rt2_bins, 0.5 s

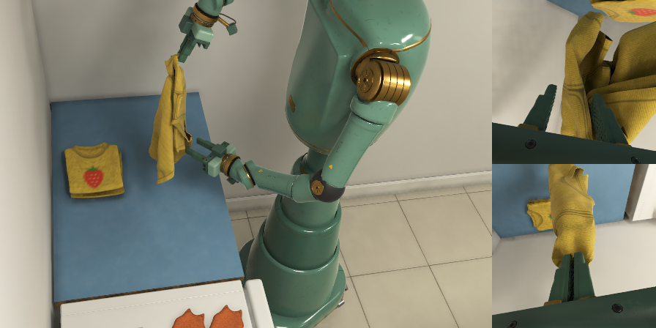R 459 -57 581, 42 4 -91, -10 100 0, 3. L 413 -49 236, 66 -74 -10, 75 66 1, 45. Base. Camera 676 1267 1620, -22 -65 -73, -97 21 10

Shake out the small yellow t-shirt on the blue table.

0 128 128 128 128 128 128 255 145 111 126 128 128 128 151 128 128 128
